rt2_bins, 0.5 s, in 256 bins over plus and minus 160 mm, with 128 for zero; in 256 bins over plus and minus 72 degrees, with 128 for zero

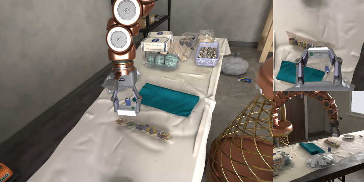R 574 410 106, -6 20 -98, 96 29 0, 60. Camera 327 738 457, 43 -70 -57, -88 -46 -10

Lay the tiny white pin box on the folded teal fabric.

0 92 33 129 128 128 105 101
